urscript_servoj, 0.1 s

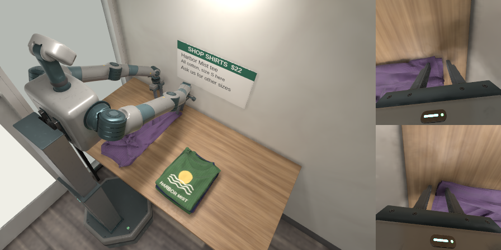R joints 66 4 -96 25 -83 65 -71, 740 -105 16, -7 14 -99, -100 0 7, 45. L joints 65 3 -94 22 -86 65 -73, 749 107 17, -5 -15 -99, 100 0 -5, 52. Torso joints 934. Base. Camera -227 -797 1319, 53 33 -78, 57 -82 4
servoj([1.1484, 0.0624, -1.6842, 0.4335, -1.4562, 1.1393, -1.2341]) # right
rq_move(165) # right
servoj([1.1405, 0.0447, -1.6319, 0.3853, -1.5006, 1.1370, -1.2673]) # left
rq_move(151) # left
set_torso([0.934])
set_base([0.000, 0.000, 0.0000])

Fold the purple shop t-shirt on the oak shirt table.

servoj([1.1435, 0.0427, -1.6851, 0.3965, -1.4573, 1.1386, -1.2490]) # right
rq_move(173) # right
servoj([1.1348, 0.0181, -1.6316, 0.3308, -1.4977, 1.1387, -1.2938]) # left
rq_move(161) # left
